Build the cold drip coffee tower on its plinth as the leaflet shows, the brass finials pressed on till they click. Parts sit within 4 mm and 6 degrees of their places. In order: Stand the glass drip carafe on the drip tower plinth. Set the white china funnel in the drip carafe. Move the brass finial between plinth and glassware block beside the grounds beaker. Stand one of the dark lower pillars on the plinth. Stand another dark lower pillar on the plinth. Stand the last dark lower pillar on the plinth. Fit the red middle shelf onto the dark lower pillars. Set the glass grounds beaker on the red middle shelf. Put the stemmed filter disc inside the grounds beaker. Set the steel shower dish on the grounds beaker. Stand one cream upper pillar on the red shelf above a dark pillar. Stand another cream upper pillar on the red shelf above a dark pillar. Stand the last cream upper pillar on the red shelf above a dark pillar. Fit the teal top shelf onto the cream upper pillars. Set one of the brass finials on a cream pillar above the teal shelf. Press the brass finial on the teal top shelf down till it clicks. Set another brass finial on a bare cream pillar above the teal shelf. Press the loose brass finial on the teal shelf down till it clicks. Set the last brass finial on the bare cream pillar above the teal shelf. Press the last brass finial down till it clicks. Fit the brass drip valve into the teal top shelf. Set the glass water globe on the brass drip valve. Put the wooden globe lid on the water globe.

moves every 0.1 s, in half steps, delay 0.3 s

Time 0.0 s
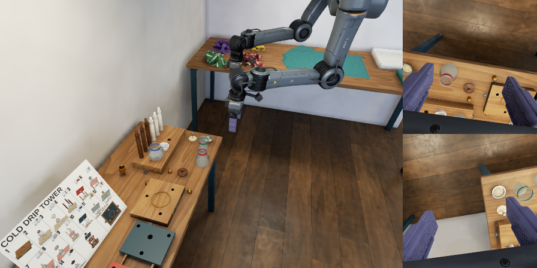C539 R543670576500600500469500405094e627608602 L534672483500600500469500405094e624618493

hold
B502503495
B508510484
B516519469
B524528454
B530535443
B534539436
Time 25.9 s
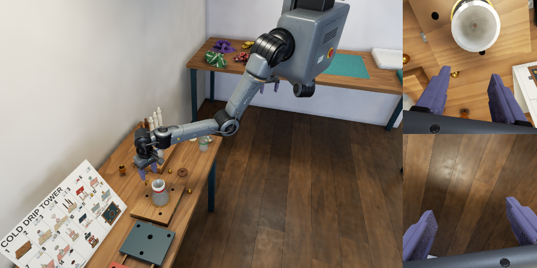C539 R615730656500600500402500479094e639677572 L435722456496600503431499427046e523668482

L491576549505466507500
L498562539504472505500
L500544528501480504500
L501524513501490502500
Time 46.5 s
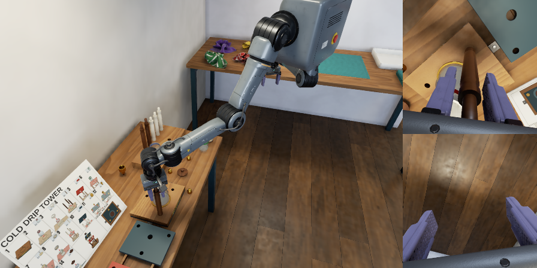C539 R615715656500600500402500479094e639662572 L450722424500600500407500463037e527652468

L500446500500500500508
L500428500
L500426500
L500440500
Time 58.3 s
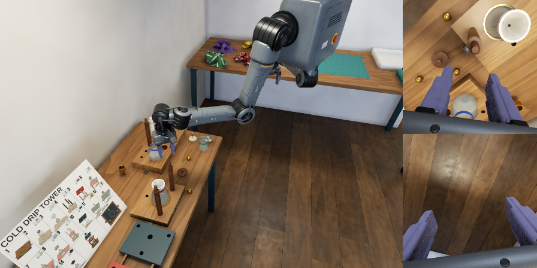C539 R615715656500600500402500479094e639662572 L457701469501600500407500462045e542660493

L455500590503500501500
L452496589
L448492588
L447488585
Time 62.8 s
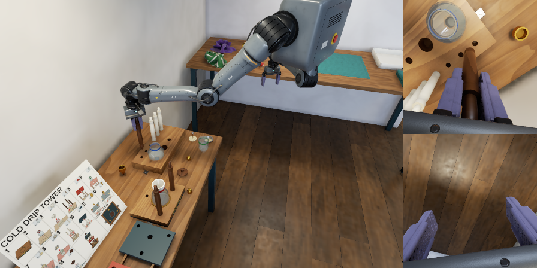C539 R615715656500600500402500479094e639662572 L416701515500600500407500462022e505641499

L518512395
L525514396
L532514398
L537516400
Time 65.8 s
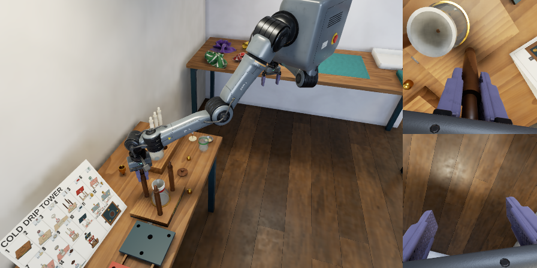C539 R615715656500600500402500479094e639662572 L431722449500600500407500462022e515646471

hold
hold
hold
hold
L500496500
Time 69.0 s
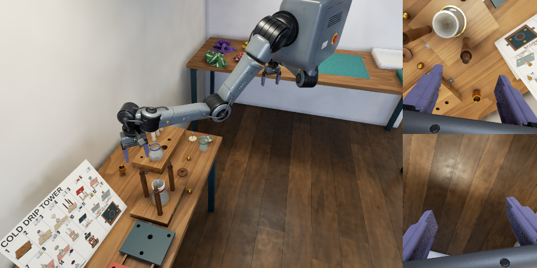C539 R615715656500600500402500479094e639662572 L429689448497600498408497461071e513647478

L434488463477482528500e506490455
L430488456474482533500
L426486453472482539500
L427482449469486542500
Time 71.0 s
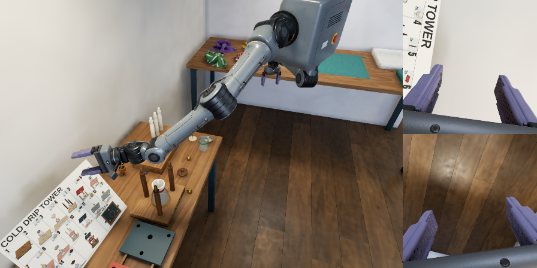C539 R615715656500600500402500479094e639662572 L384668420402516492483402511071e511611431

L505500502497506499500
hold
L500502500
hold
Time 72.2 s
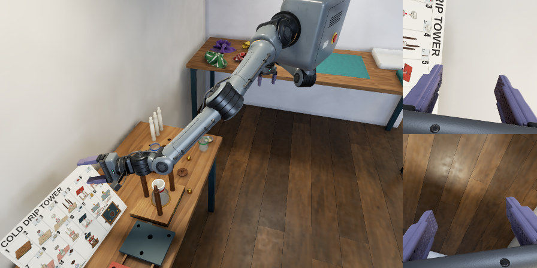C539 R606715656500600500404500473094e637662574 L395669406402518498482403515071e516607425

B500501567
B500500563
B499500555
B499501543
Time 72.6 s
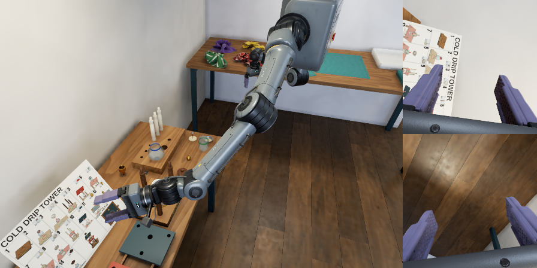C539 R581715652500600500411500454094e628662577 L424669365404518479479403511071e537607408

B500501528
B500500512
hold
hold
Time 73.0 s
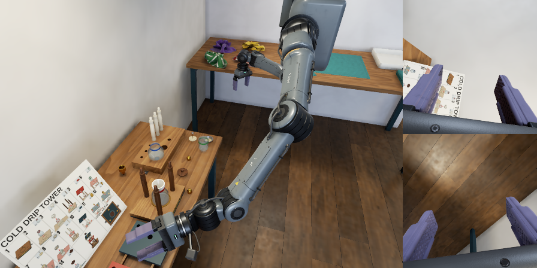C539 R562715645500600500419500441094e620662579 L452669338408518464477403508071e559607397

hold
hold
hold
hold
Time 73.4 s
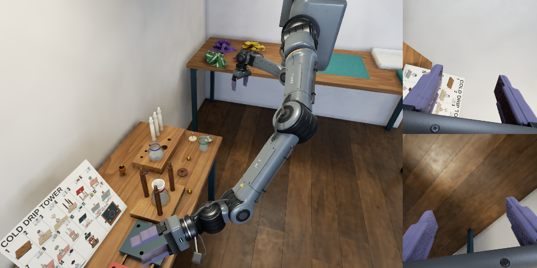C539 R561715645500600500420500440094e619662580 L454669336409518463478403508071e562607396

R500504500 L500504500
R500510500e500510500 L500510500e500510500
R500518500e498520498 L500518500e500518498
R500524500e498528498 L500524500e500524498
R500532500e500534500 L500532500e500532500
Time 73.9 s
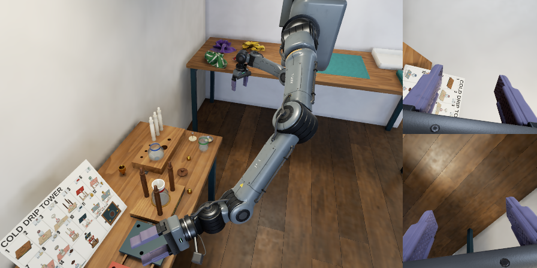C539 R561715645500600500420500440094e619662580 L454669336409518463478403508071e562607396

R500540500e502538500 L500540500e500542502
R500548500e504540504 L500548500e500550504
R500550500e506540504 L500550500e498554506
R500544500e504540502 L500544500e500544502
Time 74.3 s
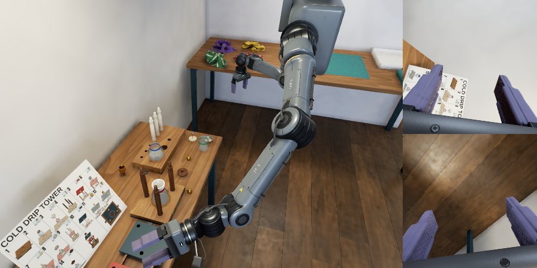C539 R561721645500600500420500440094e619668580 L454675336409518463478403508071e562613396

R502542500e500540500 L500542500e500542500
R502540500e500540500 L500540500e500540500
R500536500e498540498 L500538500e500538498
R500536500e498540500 L500538500e500538498
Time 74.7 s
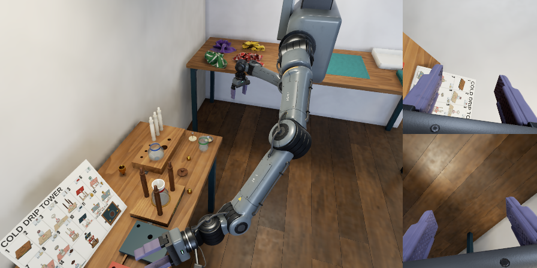C539 R561730645500600500420500440094e620677580 L454684336409518463478403508071e562624397

R498542500e500540502 L500540498e500542500
R500540500e500540500 L500540500e500540500
R502536500e498540498 L500538502e500536498
R500540500e500540500 L500538500e500538500
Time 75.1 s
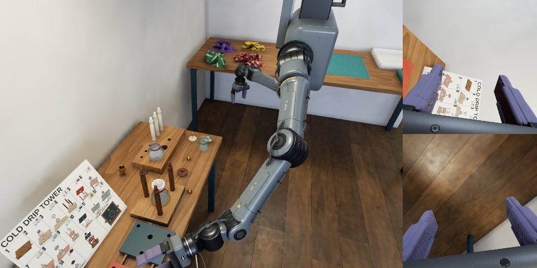C539 R561740645500600500420500440094e619686580 L454694336409518463478403508071e562633397

R498540500e500540502 L500540498e500540500
R500538500e500540500 L500538500e500538500
R500540500e502540500 L500540500e500540500
R500540500e500540500 L500540500e500540500
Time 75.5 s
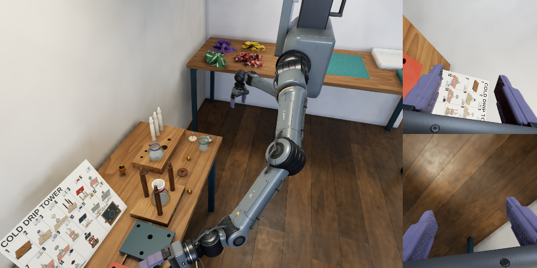C539 R561749645500600500420500440094e619695580 L454703336409518463478403508071e562642397

R500542500e500540500 L500542500e500542500
R500540500e500540500 L500538500e500540500
R500540500e500540500 L500540500e500540500
R500540500e500540500 L500540500e498540500
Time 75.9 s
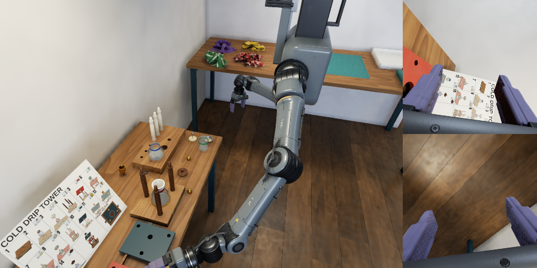C539 R561758645500600500420500440094e620704580 L454712336409518463477403508071e562651397

R500536500e498540498 L500538500e500538500
R500536500e498540498 L500536500e500536498
R500540500e500540500 L500540500e500540500
R500542500e502540502 L500542500e500542502
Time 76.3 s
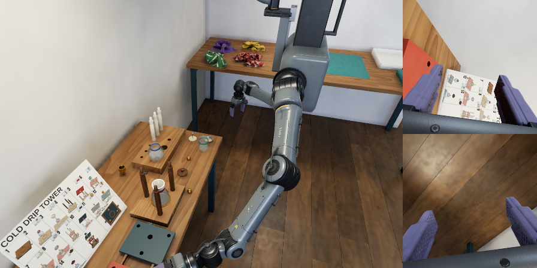C539 R561768645500600500420500440094e620712580 L454721336409518463478403508071e562660397

R500540500e500540500 L500542500e500542502
R500540500e500540500 L500540500e500540500
R500538500e500540500 L500538500e500538498
R500538500e498540500 L500536500e500536498
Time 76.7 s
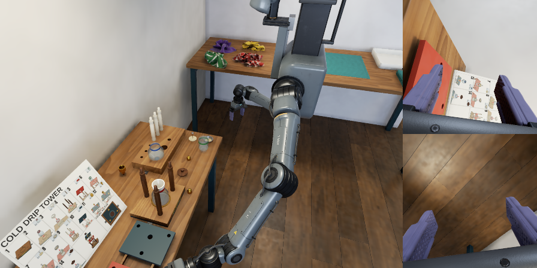C539 R561775645500600500420500440094e620721580 L454729336409518463478403508071e562669397

R500536500e496540498 L500534500e500534498
R500528500e494538496 L500528500e500526494
R500520500e494530496 L500522500e500518496
R500512500e498516498 L498512500e498512498
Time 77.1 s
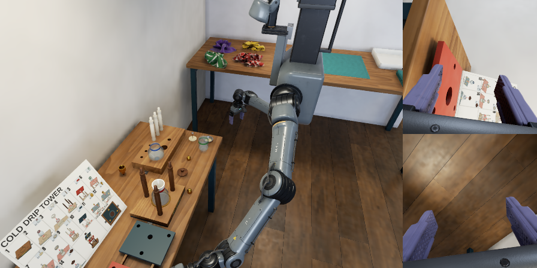C539 R561784645500600500420500440094e619730580 L454738336409518463478403508071e562677397

hold
hold
R500502500
hold
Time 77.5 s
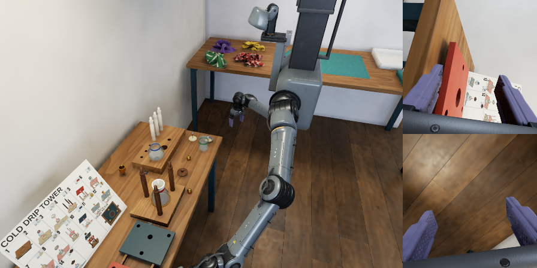C539 R561790645500600500420500440094e618737579 L453743336409518463478403508071e562681396

hold
L494508502
L484516505
L479518509
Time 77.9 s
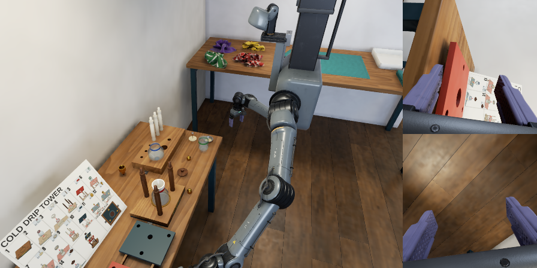C539 R561790645500600500420500440094e618737579 L454744336409518463477403508071e562682396

L479516511
L481510507
L483504507
L484500505
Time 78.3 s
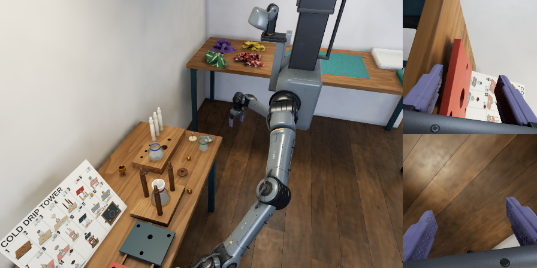C539 R561790645500600500420500440094e619737579 L450747338409518463478403508071e560686399

L484500505
L485500507
L488502505
L492502501
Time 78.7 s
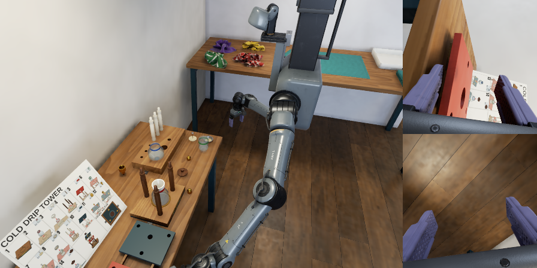C539 R561790645500600500420500440094e619737579 L447747339409518463478403508071e558689401

hold
hold
L500498502500500500460
L500500502500500500460
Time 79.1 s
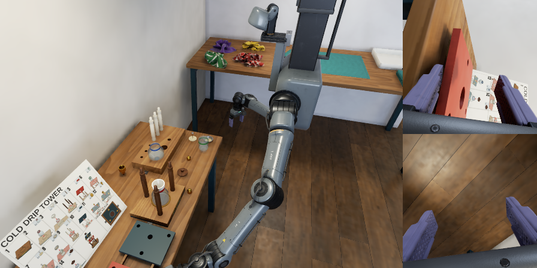C539 R561790645500600500420500440094e619737580 L444748340409518463477403508071e556690402

L500500500500500500460
hold
L498498498500500500460
L498498498500500500460
L500500500500500500465
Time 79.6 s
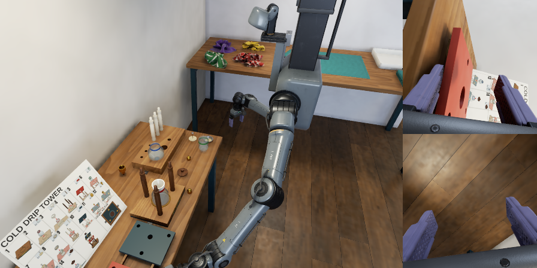C539 R561790645500600500420500440094e619737579 L444748340409518463477403508063e556690402

hold
hold
hold
hold
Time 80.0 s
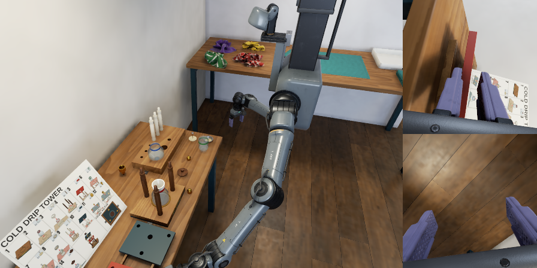C539 R561790645500600500420500440094e619737579 L444748340409518463477403508016e556690402

L500502500
hold
hold
hold
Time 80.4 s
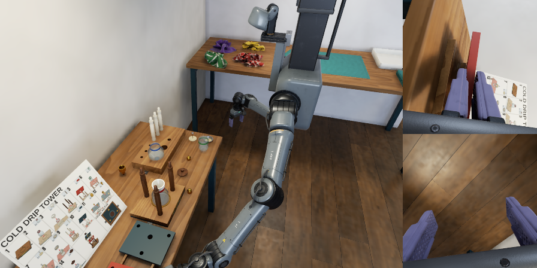C539 R561790645500600500420500440094e619737579 L444747340409518463478403507012e556690402

L500480500
L500454500500502498500
L494430506502514502500
L485416515504526504500
L480416529506534504500
L475420538506536504500
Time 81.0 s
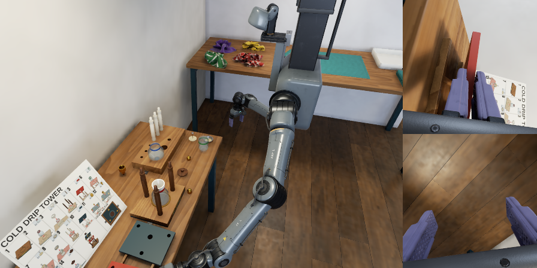C539 R561790645500600500420500440094e618737580 L444745340409519463477403508012e558684399

L477426544506534504500
L476428548506534504500
L476432552506534504500
L476432554506534504500
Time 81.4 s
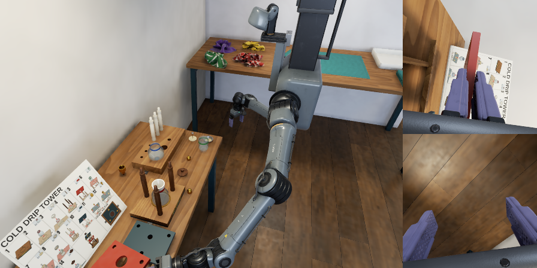C539 R561790645500600499420500440094e618737579 L440726346403518487481402509012e557671394

L476436560508536505500
L477440565508536505500
L479446569506534504500
L483450573506534504500
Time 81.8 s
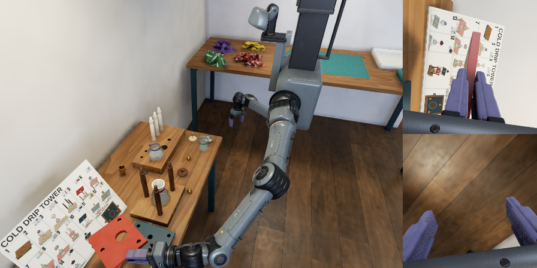C539 R561790645500600500420500440094e619737579 L435710358402516514485402510012e554664394

L486456577508534505500
L490464581508534503500
L496472586506534502500
L500480588506536504500
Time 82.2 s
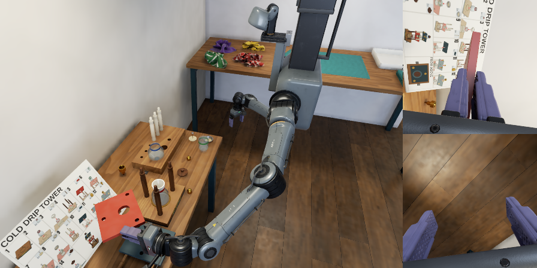C539 R561790645500600500420500440094e619737580 L430698373410513541490401509012e551665395

L506490589508536503500
L510496589508534503500
L512504587506534502500
L516510587508536503500
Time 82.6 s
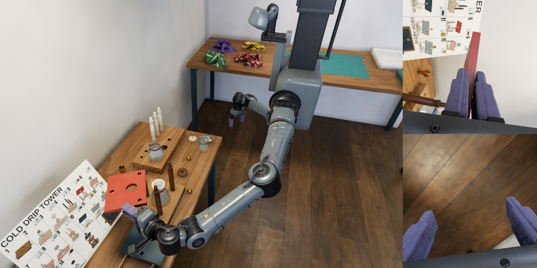C539 R561790645500600500420500440094e619737580 L429692392424509565494400507012e549666396

L518516584508534503500
L517522575506532502500
L514530553506526502500
L508530531504516502500
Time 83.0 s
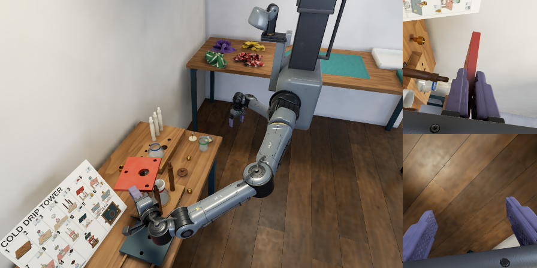C539 R561790645500600500420500440094e619737580 L432693412445505583497400504012e544669399

L503518512502506500500
L500504502
hold
L500498500502500500500
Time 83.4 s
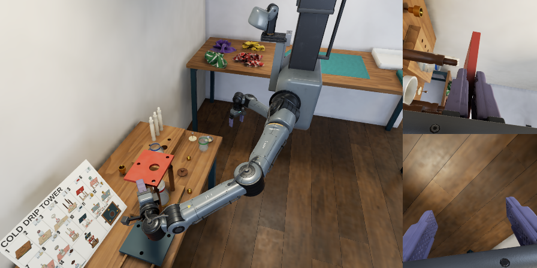C539 R561790645500600500420500440094e619737580 L435699424462501592500400501012e538673404

L500498500
hold
hold
hold
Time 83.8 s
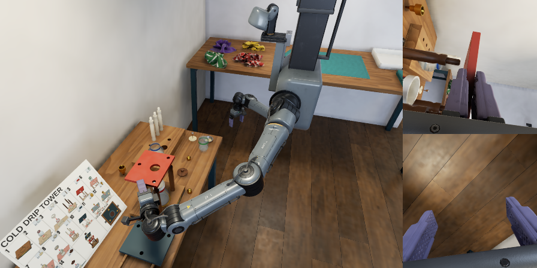C539 R561790645500600500420500440094e619737580 L436700425462501593500400501012e538673404

L498498500
L496498500
hold
hold
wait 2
